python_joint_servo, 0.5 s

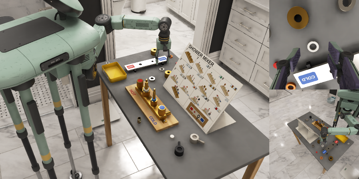R joints -38 102 85 97 76 93 72, 730 -109 81, 0 -1 -100, -73 68 0, 54. Torso joints 617. Base. Camera -396 -980 1022, 55 54 -64, 70 -71 0
arm.servo_j([-0.661, 1.789, 1.479, 1.699, 1.335, 1.628, 1.264])
arm.gripper.move(0.054)
torso.move(0.617)
base.move(0.000, 0.000, 0.000)

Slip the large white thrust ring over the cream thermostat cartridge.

arm.servo_j([-0.663, 1.766, 1.510, 1.688, 1.366, 1.598, 1.239])
